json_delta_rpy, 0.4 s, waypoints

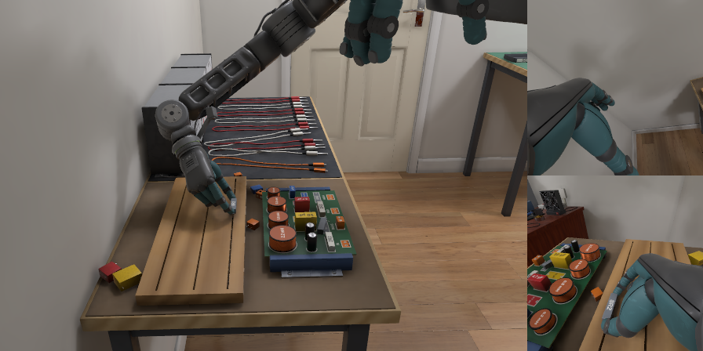R 425 -257 41, -53 23 -81, 42 91 -2, 26, tips 14 19 124, 15 75 125, 7 45 63, -11 44 55. L 449 242 459, 0 0 -100, -100 0 0, 96, tips 15 12 123, 21 -106 124, 4 -106 125, -13 -107 122. Base. Camera 702 497 514, -38 -81 -45, -90 43 -1

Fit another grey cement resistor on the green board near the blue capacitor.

{"right": {"position": {"x": -0.3, "y": 0.0, "z": -1.9}, "rotation": {"roll": 0.1, "pitch": -0.3, "yaw": -0.5}, "grip": 0.11, "thumb": {"thumb_x": 1.4, "thumb_y": 14.7, "thumb_z": -2.9}, "index": {"index_x": 0.9, "index_y": -13.8, "index_z": -2.8}, "middle": {"middle_x": 0.0, "middle_y": 0.0, "middle_z": -0.1}, "ring": {"ring_x": 0.0, "ring_y": 0.1, "ring_z": 0.0}}, "base": {"forward": 0.1, "left": 0.1, "turn_left": 0.0}}
